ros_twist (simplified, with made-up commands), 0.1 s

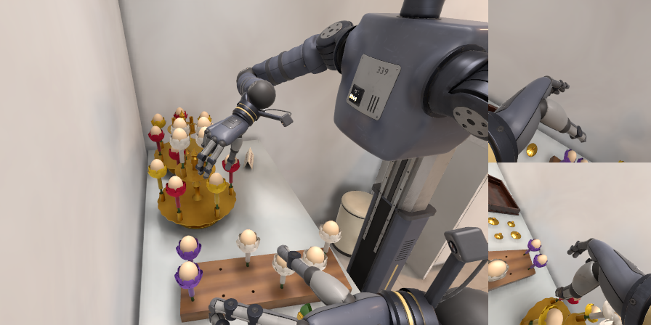R 456 -60 310, 33 6 -94, 76 58 30, 78, tips 15 0 124, 24 93 125, 6 94 125, -10 40 66, -22 39 60. L 479 323 407, 54 -83 -16, -84 -53 -10, 96, tips 15 12 123, 21 -106 124, 4 -106 125, -13 -107 122, -28 -104 102. Base. Camera 554 507 691, -24 -81 -53, -96 26 3

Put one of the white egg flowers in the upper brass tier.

right_twist: {linear: {x: -0.077, y: 0.131, z: -0.110}, angular: {x: 0.00, y: -0.08, z: 0.67}}
right_gripper: {position: 0.078}
right_thumb: {thumb_x: 0.000, thumb_y: 0.000, thumb_z: 0.000}
right_index: {index_x: 0.000, index_y: 0.000, index_z: 0.000}
right_middle: {middle_x: 0.000, middle_y: 0.000, middle_z: 0.000}
right_ring: {ring_x: 0.000, ring_y: 0.000, ring_z: 0.000}
right_little: {little_x: 0.000, little_y: 0.000, little_z: 0.000}
left_twist: {linear: {x: 0.000, y: 0.000, z: 0.000}, angular: {x: 0.00, y: 0.00, z: 0.00}}
left_gripper: {position: 0.096}
left_thumb: {thumb_x: 0.000, thumb_y: 0.000, thumb_z: 0.000}
left_index: {index_x: 0.000, index_y: 0.000, index_z: 0.000}
left_middle: {middle_x: 0.000, middle_y: 0.000, middle_z: 0.000}
left_ring: {ring_x: 0.000, ring_y: 0.000, ring_z: 0.000}
left_little: {little_x: 0.000, little_y: 0.000, little_z: 0.000}
cmd_vel: {linear: {x: 0.000, y: 0.000}, angular: {z: 0.00}}
